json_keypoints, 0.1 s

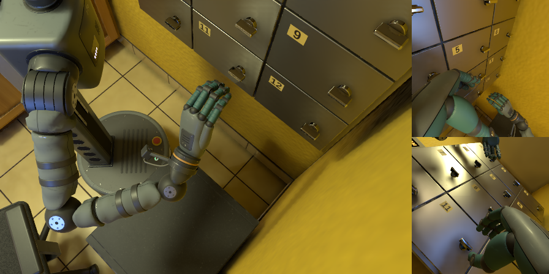R 401 -181 529, 66 74 -8, -16 24 96, 42, tips 15 19 124, 21 75 125, 4 76 125, -12 76 122, -27 78 109. L 231 -98 842, 14 -62 -77, -97 -23 0, 96, tips 15 12 123, 21 -106 124, 4 -107 125, -13 -107 122, -28 -104 102. Camera 353 -515 1139, 3 36 -93, 100 -4 2
{"right": {"points": [321.5, -270.2, 538.8, 406.0, -188.5, 499.8, 396.2, -173.4, 558.7], "thumb": [15.3, 18.6, 124.2], "index": [21.0, 75.0, 125.2], "middle": [4.1, 75.6, 125.2], "ring": [-12.4, 76.2, 121.8], "little": [-27.4, 78.0, 109.1]}, "left": {"points": [213.3, -24.1, 935.3, 174.2, -111.6, 842.7, 287.0, -84.7, 842.2], "thumb": [15.1, 12.3, 123.0], "index": [21.1, -105.8, 124.2], "middle": [3.9, -106.5, 125.2], "ring": [-12.5, -106.8, 121.6], "little": [-28.1, -104.5, 102.2]}}

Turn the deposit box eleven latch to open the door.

{"right": {"points": [322.6, -266.1, 531.9, 401.3, -176.3, 498.6, 401.2, -174.7, 560.9], "thumb": [15.3, 17.7, 124.2], "index": [21.0, 74.8, 125.5], "middle": [4.1, 75.5, 125.2], "ring": [-12.5, 76.1, 121.7], "little": [-27.3, 77.9, 109.4]}, "left": {"points": [213.3, -24.3, 935.3, 174.2, -111.7, 842.6, 287.0, -84.9, 842.2]}}
